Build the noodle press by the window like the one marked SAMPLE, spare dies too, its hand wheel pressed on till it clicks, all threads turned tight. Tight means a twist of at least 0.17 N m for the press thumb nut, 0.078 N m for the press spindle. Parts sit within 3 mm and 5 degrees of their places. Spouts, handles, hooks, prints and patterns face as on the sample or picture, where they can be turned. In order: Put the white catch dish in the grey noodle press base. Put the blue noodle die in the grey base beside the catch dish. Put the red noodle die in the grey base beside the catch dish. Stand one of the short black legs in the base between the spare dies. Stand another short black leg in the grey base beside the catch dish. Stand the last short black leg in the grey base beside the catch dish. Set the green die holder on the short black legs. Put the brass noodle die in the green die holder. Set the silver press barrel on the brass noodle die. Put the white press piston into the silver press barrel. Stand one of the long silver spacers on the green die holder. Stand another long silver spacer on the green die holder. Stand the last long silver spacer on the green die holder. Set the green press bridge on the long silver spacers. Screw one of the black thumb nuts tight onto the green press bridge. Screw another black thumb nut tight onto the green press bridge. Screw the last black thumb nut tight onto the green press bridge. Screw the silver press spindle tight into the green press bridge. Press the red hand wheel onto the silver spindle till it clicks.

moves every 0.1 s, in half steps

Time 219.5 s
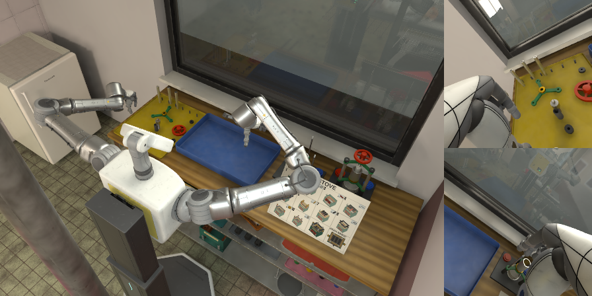C548 R530789534500600500557500582104t509490633i525612635m506613635r489613631e572765452 L371839637500600500479500402025t514478634i517420635m507453581r489456571e301770552

hold
hold
hold
L500514496
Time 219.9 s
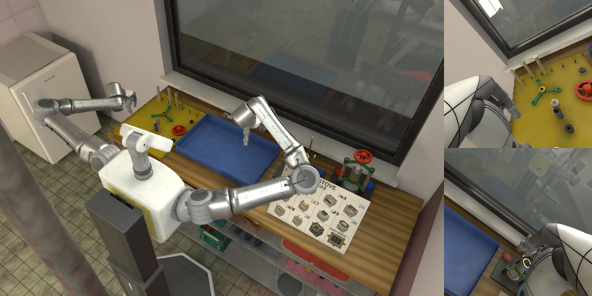C548 R530789534500600500557500582104t509490633i525612635m506613635r489613631e572765452 L371839637500600500479500402025t514478634i517420635m507453581r489456571e301770552

L498536496
L496564496
L496584496
L500596496
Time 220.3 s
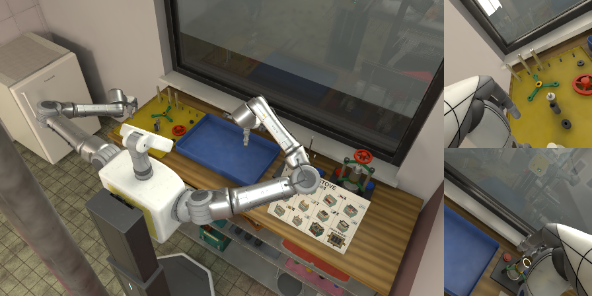C548 R530789534500600500557500582104t509490633i525612635m506613635r489613631e572765452 L371852637500600499479499402025t514478634i516420635m507453581r489456571e301777554

L502600496502498500500
L502598496
L500588496
L500566496
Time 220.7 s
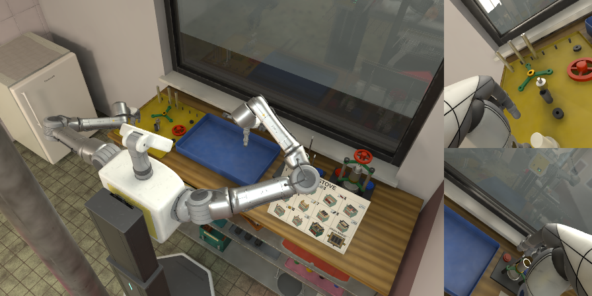C548 R530789534500600500557500582104t509490633i525612635m506613635r489613631e572765452 L371872637500600500480500402025t514478634i517420635m507453581r489456571e302799553

L500542498
L500520498
hold
hold
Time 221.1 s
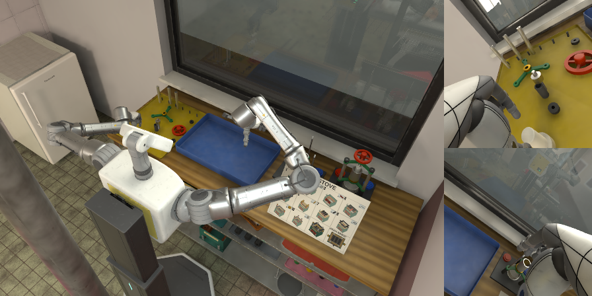C548 R530789534500600500557500582104t509490633i525612635m506613635r489613631e572765452 L371879637500600500480500402025t514478634i516420635m507453581r489456571e303805553

hold
hold
hold
L500498498
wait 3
L498510498
L496522498
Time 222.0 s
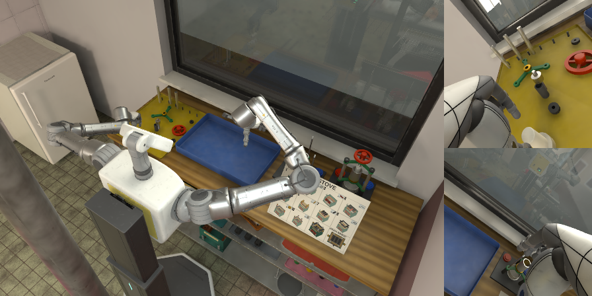C548 R530789534500600500557500582104t509490633i525612635m506613635r489613631e572765452 L371880637500600500480500402025t514478634i516420635m507453581r489456571e303806553

L496528498
L498526498t500499500i500501500
L500518498500500500500t501495500i500504500
L500510498
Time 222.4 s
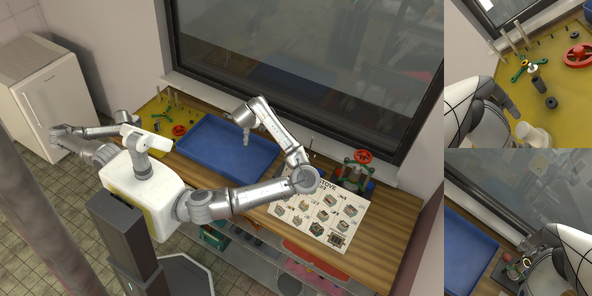C548 R530789534500600500557500582104t509490633i525612635m506613635r489613631e572765452 L371885637500600500480500402024t514478634i517421635m507453580r489456571e304811552

Lt501496500i500504500
Lt501496500i500504500
Li500504500
L500498496t501497500i500505500
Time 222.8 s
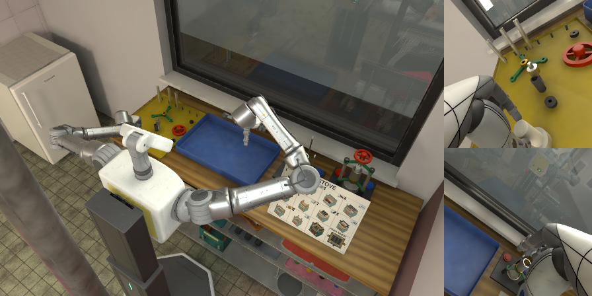C548 R530789534500600500557500582104t509490633i525612635m506613635r489613631e572765452 L371886637500600500480500402015t515472634i517426635m507453580r489456571e304811552

Lt501496500i500505500
Li500505500
Lt501496500i500505500
Lt500496499i500505499
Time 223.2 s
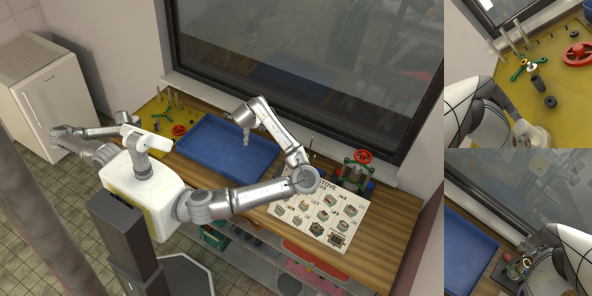C548 R530789534500600500557500582104t509490633i525612635m506613635r489613631e572765452 L371886637500600500480500402011t515469634i517431636m507453580r489456571e304811552

Lt501488497i502513496m500500497r500500498
L500494498t502480493i503520492r500500497
L500480498t502478493i503521492m500500496r500500497
L502458500500502500500t502477492i503521492m500500497r500500497
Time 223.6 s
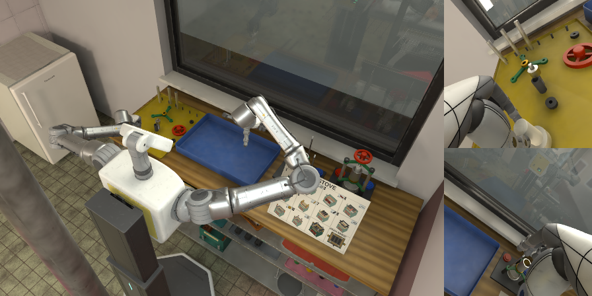C548 R530789534500600500557500582104t509490633i525612635m506613635r489613631e572765452 L371884637500600500480500402009t516468634i517433635m507453577r489456568e304810552

L503434508500506500500t502477492m500500497r500500497
L504414519500508500500t502477492m500500497r500500497
L505404525500508500500t502477492m500500497r500499497
L507398527500510500500t502478493m500500497r500499497e507412525
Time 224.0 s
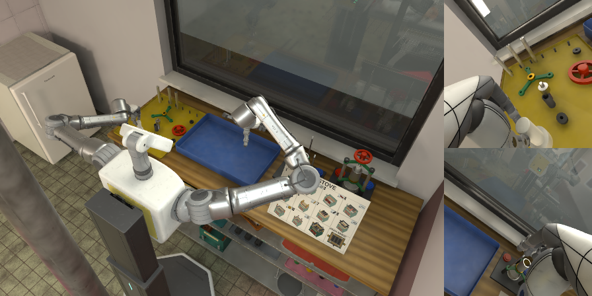C548 R530789534500600500557500582104t509490633i525612635m506613635r489613631e572765452 L372866642500600500475500403007t516466633i517433635m507453573r489455564e303797555

L505396525500512500500t502479493i504521492m500500497r500499497
L505396525500512500500t501479493m500500497r500499497
L505396525500512500500t501479493m500500497
L505396527500512500500t501479493m500499497r500499499
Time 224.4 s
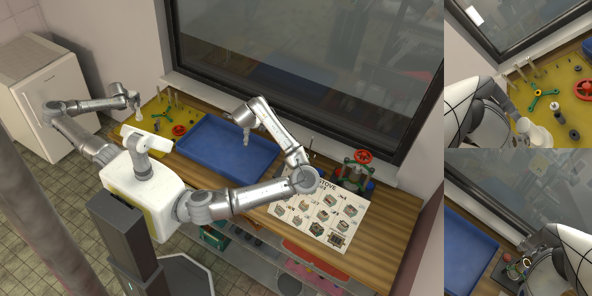C548 R530789534500600500557500582104t509490633i525612635m506613635r489613631e572765452 L373845648500600500466500406007t516466633i518433635m507453569r489454561e305779558

L505396527500512500500t501479493
L505398525500512500500t501479493m500499499
L506404523500510500500t501479493
L504412521500508500500t501479493
